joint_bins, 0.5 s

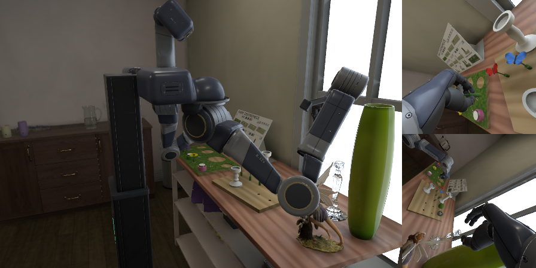R joints 54 63 -30 97 95 -97 -50, 478 -236 422, 40 23 -89, 20 92 33, 30, tips 14 24 125, 24 69 125, 7 69 125, -10 40 66, -22 39 60. L joints 68 35 -76 110 -11 -100 33, 441 385 177, -15 39 -91, -84 -53 -9, 2, tips 15 -38 124, 23 -56 125, 6 -53 125, -10 -43 56, -22 -41 51. Torso joints 651. Base. Camera -209 -929 638, 35 90 -25, 93 -36 -2

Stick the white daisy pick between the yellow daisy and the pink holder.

128 128 128 128 128 128 128 79 128 128 128 128 128 128 128 128 128 128 128 128 128 128 128 173 131 144 111 133 143 118 0 127 131 130 128 127 129 128 126 129 128 128 128 128 128 128 128 128 128 128
